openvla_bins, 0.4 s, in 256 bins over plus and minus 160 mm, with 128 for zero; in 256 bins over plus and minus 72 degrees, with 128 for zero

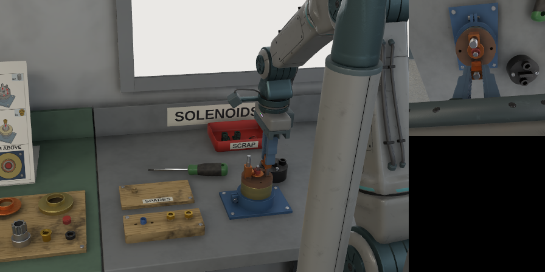R 145 47 1211, -3 89 46, -21 -46 86, 15. Base. Camera 730, 3 -88 -47

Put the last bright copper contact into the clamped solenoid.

128 140 135 128 128 128 1 128 128 128
